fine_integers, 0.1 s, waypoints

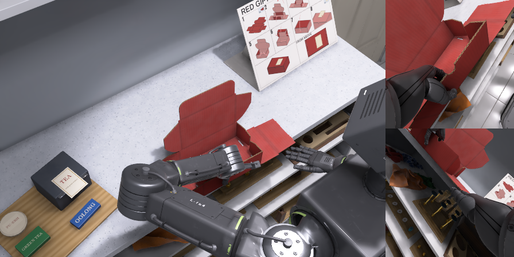R 314 -216 801, 29 11 -95, 89 33 31, 24, tips 46 87 62, 22 121 81, 3 127 88, -15 122 82, -34 103 72. L 411 55 874, -23 7 -97, -92 31 24, 31, tips 18 -38 101, 17 -80 106, 3 -82 105, -10 -81 102, -23 -80 90. Base. Camera -92 536 2021, 49 -36 -79, -59 -81 1
31411,-21633,80062,16821,24114,3811,2427,4619,8704,6228,2220,12072,8102,346,12709,8813,-1530,12216,8156,-3362,10292,7223,41065,5541,87437,17444,-24216,-2887,3059,1759,-3763,10138,1690,-8008,10587,318,-8156,10470,-1005,-8097,10180,-2269,-8029,8965,0,0,0

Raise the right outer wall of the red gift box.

33631,-21661,81647,16369,24665,3531,2467,4663,8731,6327,2240,12191,7984,346,12944,8455,-1587,12168,8186,-3414,10387,7032,40903,5631,86455,17340,-23980,-3415,2825,1830,-4249,9973,1690,-8117,10582,376,-8407,10533,-1001,-8116,10178,-2295,-8173,8946,8,-12,-1
